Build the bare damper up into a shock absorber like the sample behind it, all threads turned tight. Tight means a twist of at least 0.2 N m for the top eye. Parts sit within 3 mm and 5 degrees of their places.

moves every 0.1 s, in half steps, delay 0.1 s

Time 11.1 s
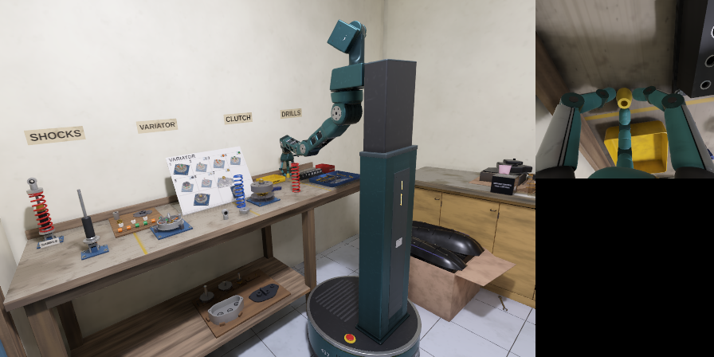C515 R526611687500600499491499400031t500475652i520512652m479512652e552557611

hold
hold
Rt500505500i496498500m503498500
hold
Rt500505500i496497500m504498500
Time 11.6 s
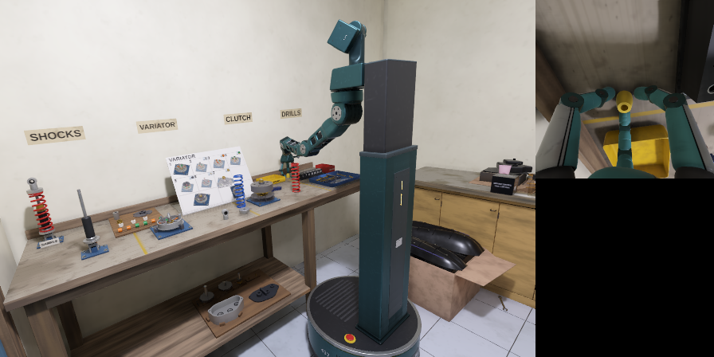C515 R526612688500600500491500400031t500477653i520512653m479512652e552557611

Rt500505500i496497500m504498500
Rt500505500i496497500
Rt500505500i495497500m504498500
Rt500504498i495497497m505497498
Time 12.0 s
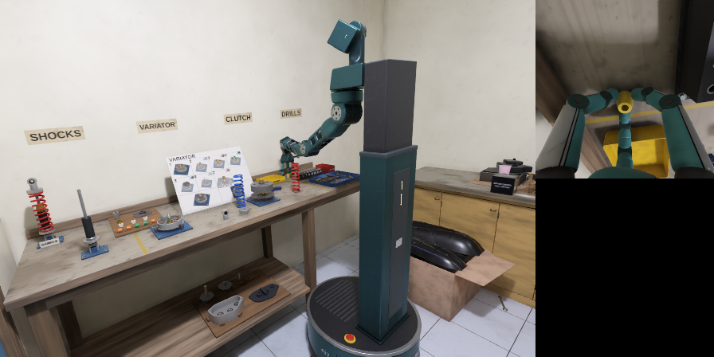C515 R526612688500600500491500400022t500482653i517510653m482510653e552557611

Rt500509495i487493493m512493494
Rt500515491i481489487m519489488
Rt500516492i480489488m520489488
hold
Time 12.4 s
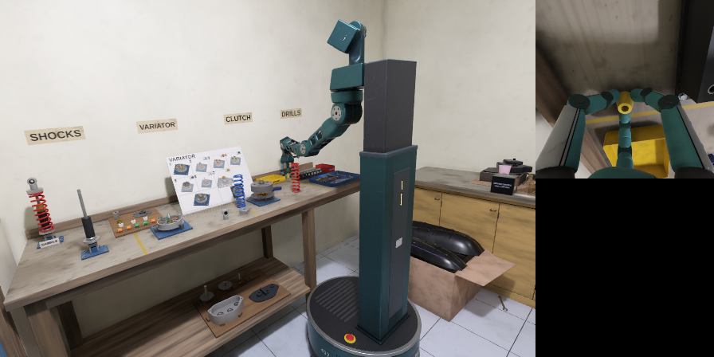C515 R526613688500600500491500400019t500483652i515509652m483510652e552557610

hold
R500496500
R500488500e498488501
R500472500e498472501
R500458500e498458501
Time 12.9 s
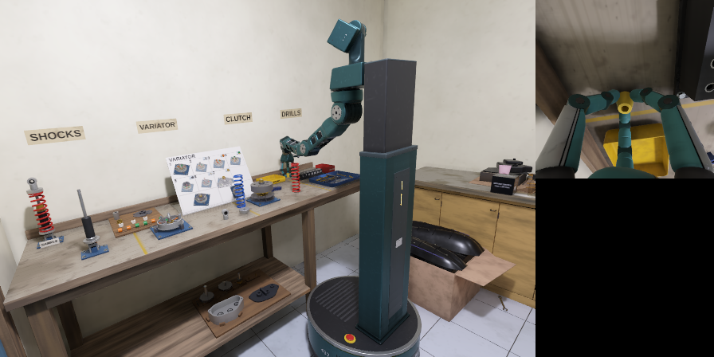C515 R526611688500600500491500400019t500483652i515509652m483510652e552557610

R500446500e500454500
R500444500e498454501
R500450500e500456500
R500458500e500456500
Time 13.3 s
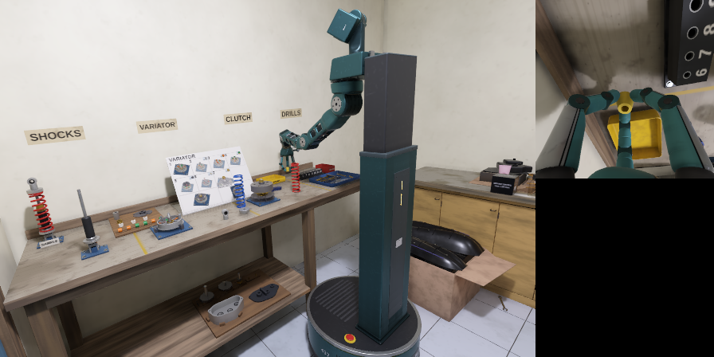C515 R526599688500600500491500400019t500483652i515509652m483510652e552545611

R500456500e500454500
R500454500e500454500
R500456500e500456500
R500458500e500456500
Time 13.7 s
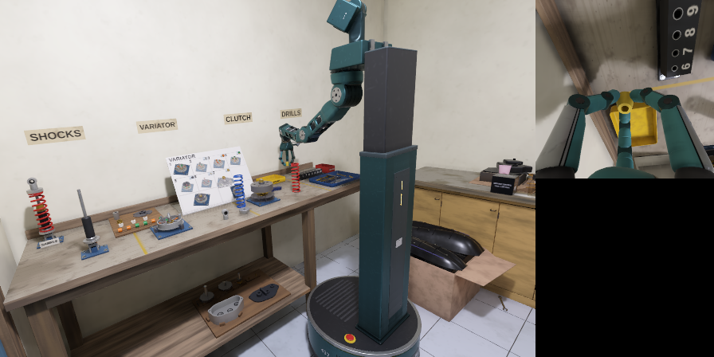C515 R526591688500600500491500400019t500483652i515509652m483510652e552538611

R500456500e500456500
R500456500e500456500
R500464500e500456500
R500476500e500464500
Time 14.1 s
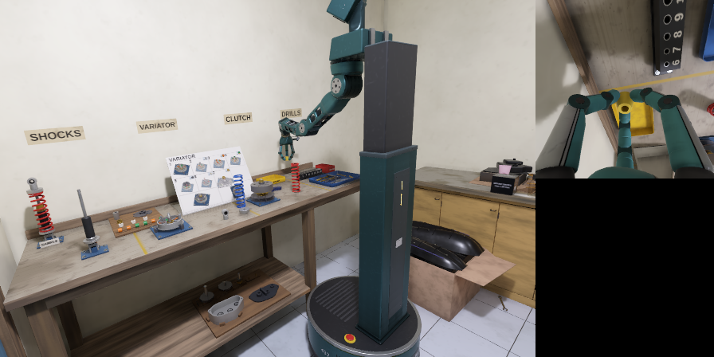C515 R526582688500600500491500400019t500483652i515509652m483510652e552529611

hold
hold
hold
hold
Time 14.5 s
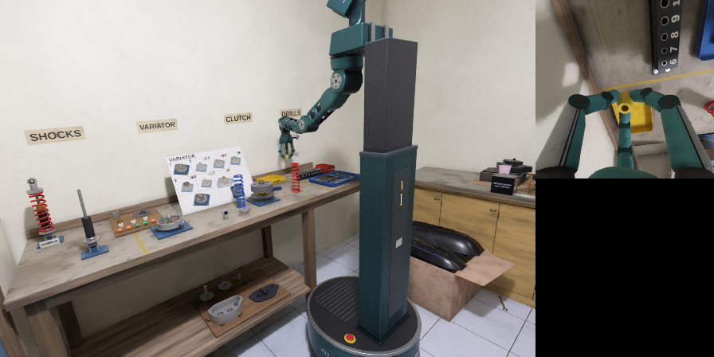C515 R526580688500600500491500400019t500483652i515509652m483510652e552525611

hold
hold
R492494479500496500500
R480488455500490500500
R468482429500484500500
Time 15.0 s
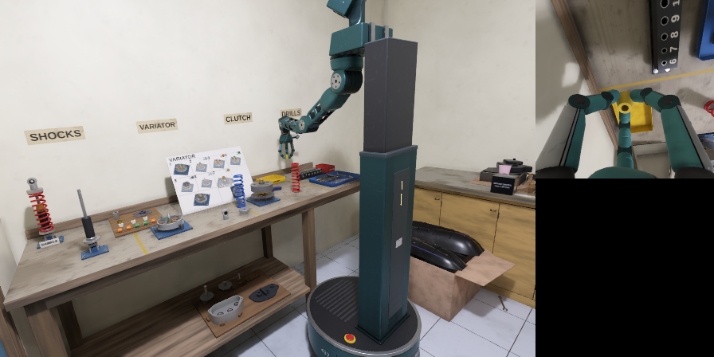C515 R525579685500600500492500400019t500483652i515509652m483510652e552529607

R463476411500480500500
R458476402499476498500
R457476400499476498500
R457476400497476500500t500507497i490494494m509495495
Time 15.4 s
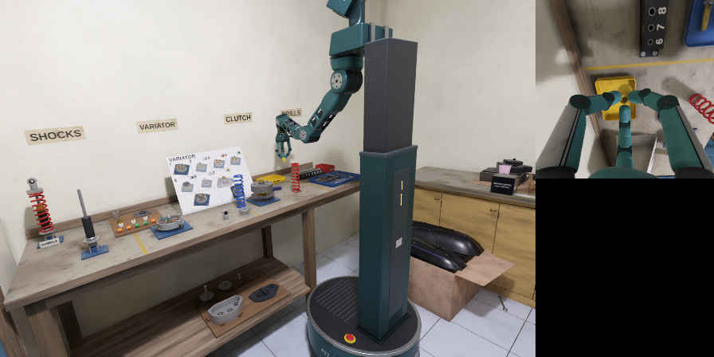C515 R518575670500600501505501400000t500492648i506503647m493504647e551538598

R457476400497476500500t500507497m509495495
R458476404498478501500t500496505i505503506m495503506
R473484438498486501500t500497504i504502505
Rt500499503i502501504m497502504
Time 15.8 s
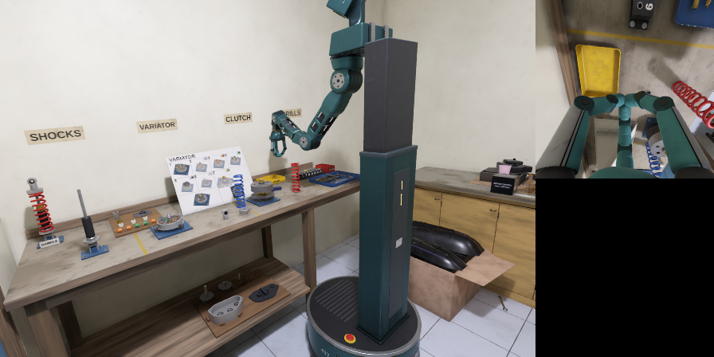C515 R509570649500600501522501402000t500491650i506504649m493504648e549545587

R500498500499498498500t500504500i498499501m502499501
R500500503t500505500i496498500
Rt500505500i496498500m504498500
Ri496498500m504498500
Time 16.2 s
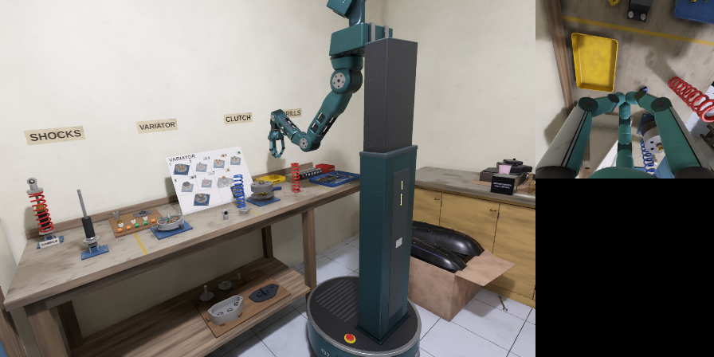C515 R508569646500600500524500403001t500492653i508505653m491505652e549546586

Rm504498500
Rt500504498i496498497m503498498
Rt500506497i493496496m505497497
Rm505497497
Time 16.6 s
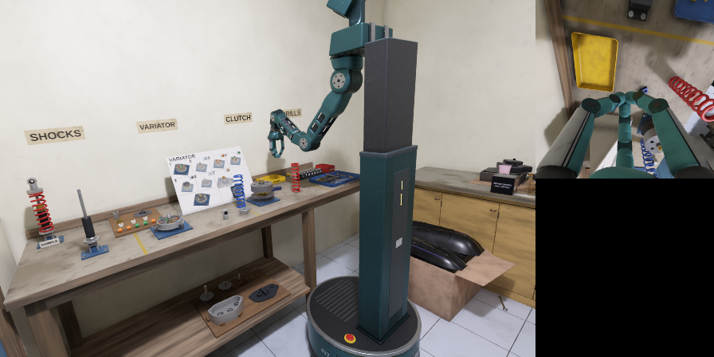C515 R508569646500600500524500403000t500493654i507504654m492504653e549546586

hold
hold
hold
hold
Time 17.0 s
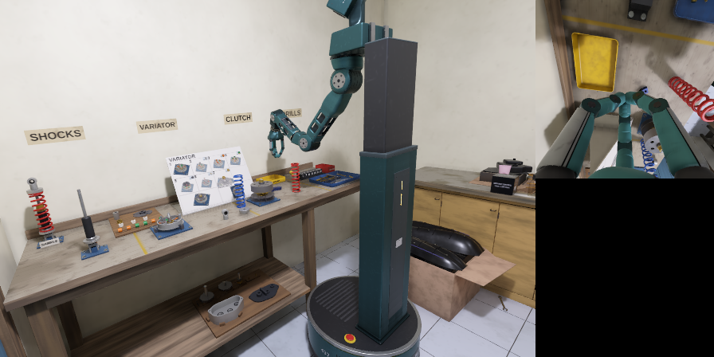C515 R508569646500600500524500403000t500493653i507504653m492504653e549546586

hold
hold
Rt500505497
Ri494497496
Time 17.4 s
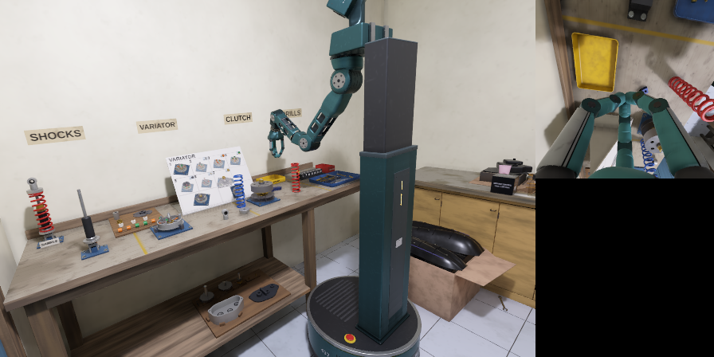C515 R508569646500600500524500403000t500493653i507504653m492504653e549546586

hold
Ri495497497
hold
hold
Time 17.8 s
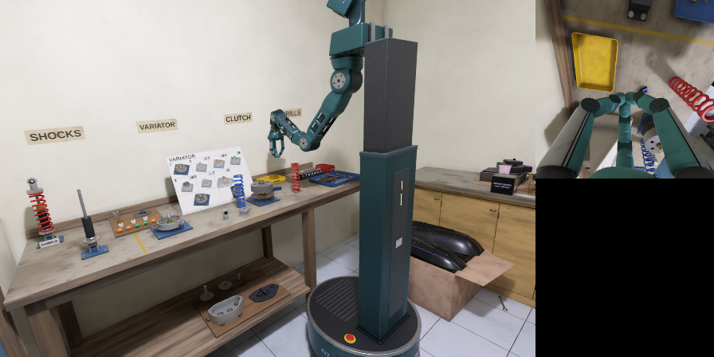C515 R508569646500600500524500403000t500493653i507504653m493504653e549546586

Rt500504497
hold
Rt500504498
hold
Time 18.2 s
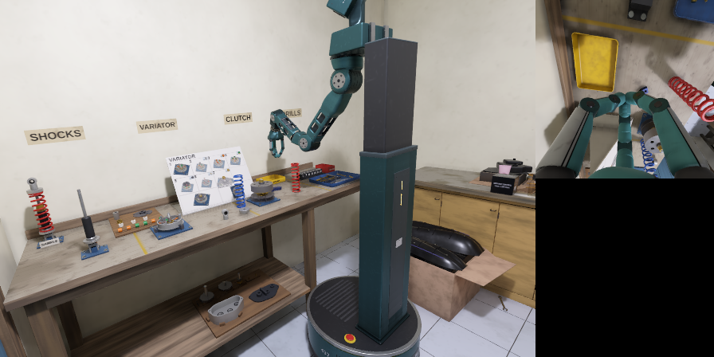C515 R508569646500600500524500403000t500493652i507504653m493504653e549546586

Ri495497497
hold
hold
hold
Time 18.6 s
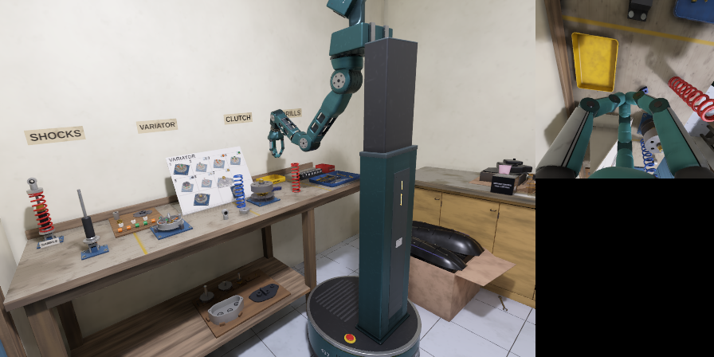C515 R508569646500600500524500403000t500493653i507504653m493504653e549546586

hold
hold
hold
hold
